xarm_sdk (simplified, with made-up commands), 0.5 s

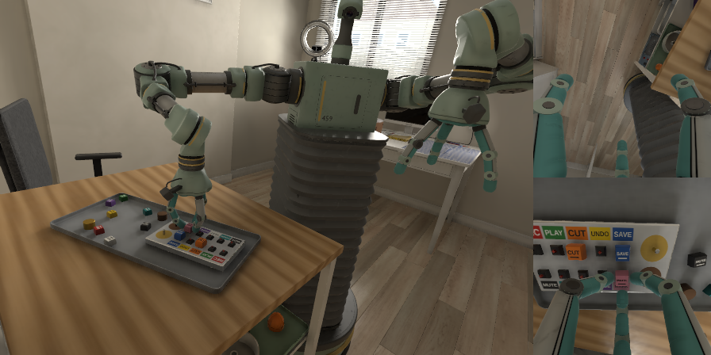R 349 -450 43, 0 0 -100, -86 -51 0, 24, tips 0 -22 147, 18 11 147, -14 9 145. L 535 28 275, 0 0 -100, 0 -100 0, 142, tips 0 82 147, 71 -41 147, -71 -41 147. Base. Camera 986 -390 419, -92 17 -35, 15 98 10
right.set_servo_cartesian([349.4, -450.2, 43.3, 180.0, 0.1, -59.2])
right.set_gripper_position(146)
right.move_thumb(0.0, -22.2, 147.1)
right.move_index(18.4, 11.0, 147.3)
right.move_middle(-14.5, 8.5, 144.7)
left.set_servo_cartesian([535.3, 28.0, 274.7, -180.0, 0.1, 0.2])
left.set_gripper_position(850)
left.move_thumb(0.0, 82.0, 146.6)
left.move_index(71.1, -41.0, 146.5)
left.move_middle(-71.1, -41.1, 146.5)
base.move(0.0, 0.0, 0.0)

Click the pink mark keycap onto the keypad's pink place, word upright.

right.set_servo_cartesian([349.5, -450.2, 43.4, 180.0, 0.1, -59.2])
right.set_gripper_position(184)
right.move_thumb(0.0, -22.4, 147.0)
right.move_index(20.3, 12.1, 146.2)
right.move_middle(-19.8, 11.9, 146.3)
left.set_servo_cartesian([535.1, 27.9, 274.8, -180.0, 0.1, 0.2])
base.move(0.3, -0.1, 0.0)
